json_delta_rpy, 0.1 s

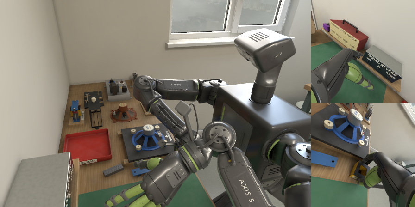R 234 -129 35, -1 0 -100, -24 -97 0, 49, tips 15 16 124, 24 80 125, 6 80 125, -10 42 56, -22 42 51. L 499 173 322, 66 -51 -56, -61 -79 1, 96, tips 15 12 123, 21 -106 124, 4 -106 125, -13 -107 122, -28 -104 102. Base. Camera 529 489 698, -25 -84 -49, -96 28 2

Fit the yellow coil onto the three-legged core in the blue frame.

{"right": {"position": {"x": 0.2, "y": -0.3, "z": 9.5}, "grip": 0.36}}
